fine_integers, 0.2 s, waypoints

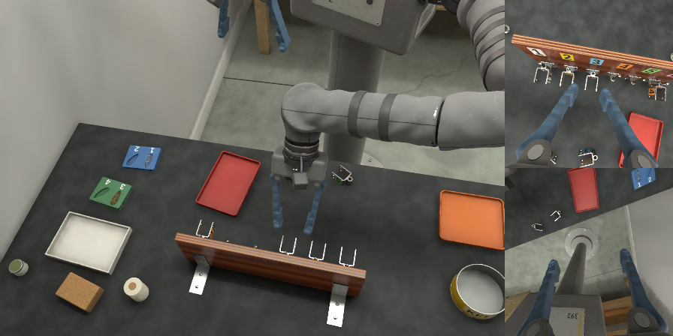R 327 -94 1162, 0 0 -100, 21 -98 0, 124. L 559 152 959, 46 18 -87, 37 -93 0, 46. Camera 857 361 1762, -38 -38 -85, -58 81 -10
32698,-9410,116153,-31230,-3351,23,12400,55945,15237,95934,-28957,-5530,-7584,4566

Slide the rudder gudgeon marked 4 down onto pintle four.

32691,-9418,116157,-31220,-3354,8,12400,60695,3981,95355,-29006,-5444,-7591,4566
